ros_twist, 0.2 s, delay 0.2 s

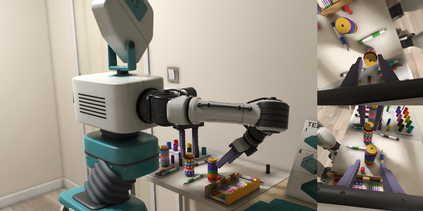R 415 -183 100, 0 71 -71, 100 0 0, 58. L 393 -8 104, 0 0 -100, -95 30 0, 46. Base. Camera -676 -1018 618, 65 73 -20, 74 -67 -4

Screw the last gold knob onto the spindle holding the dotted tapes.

right_twist: {linear: {x: 0.000, y: 0.000, z: 0.000}, angular: {x: 0.00, y: 0.00, z: 0.00}}
right_gripper: {position: 0.058}
left_twist: {linear: {x: 0.002, y: 0.000, z: 0.002}, angular: {x: 0.00, y: 0.00, z: -0.02}}
left_gripper: {position: 0.024}
cmd_vel: {linear: {x: 0.000, y: 0.000}, angular: {z: 0.00}}
